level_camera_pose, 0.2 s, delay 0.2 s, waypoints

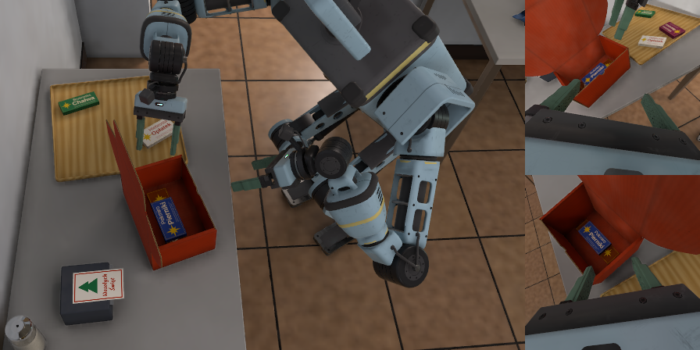R -127 1089 817, -7 80 -59, -99 -1 10, 67. L 86 1071 741, -82 57 11, 41 42 81, 110. Base. Camera 1221, 9 82 57, 99 -11 0
R468772454493580441401499510067 L521768435418557511541542581110 B500500500

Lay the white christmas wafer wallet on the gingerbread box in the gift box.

R468775469475579444408499539067 L521768435418556511541542581110
